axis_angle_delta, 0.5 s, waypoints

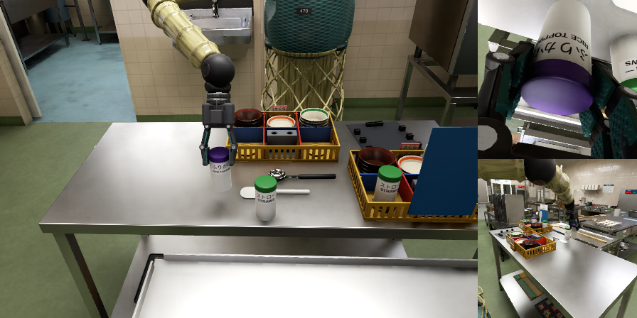R 987 -151 158, 44 7 -89, -15 99 0, 56. Base. Camera 1757 103 697, -80 -21 -56, -22 97 -4

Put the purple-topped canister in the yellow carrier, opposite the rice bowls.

position: -8.4 6.8 5.0; rotation: 0.03 0.14 -0.99 6.2; gripper: 5.1
